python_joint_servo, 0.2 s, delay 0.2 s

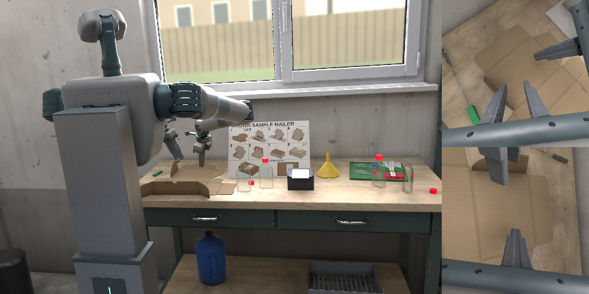R joints 73 21 -95 71 68 -53 -21, 775 -70 53, 33 21 -92, 93 -24 28, 0. L joints 72 22 -85 73 76 -61 19, 755 49 105, 22 -31 -93, -54 -83 15, 37. Torso joints 879. Base. Camera -1142 -631 690, 94 22 -26, 20 -98 -8
right.servo_j([1.276, 0.362, -1.665, 1.242, 1.186, -0.926, -0.358])
right.gripper.move(0.000)
left.servo_j([1.264, 0.387, -1.484, 1.282, 1.333, -1.070, 0.338])
left.gripper.move(0.037)
torso.move(0.879)
base.move(0.000, 0.000, 0.000)

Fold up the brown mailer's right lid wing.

right.servo_j([1.251, 0.406, -1.607, 1.329, 1.037, -1.068, 0.296])
left.servo_j([1.236, 0.323, -1.455, 1.128, 1.507, -1.119, -0.445])
left.gripper.move(0.051)
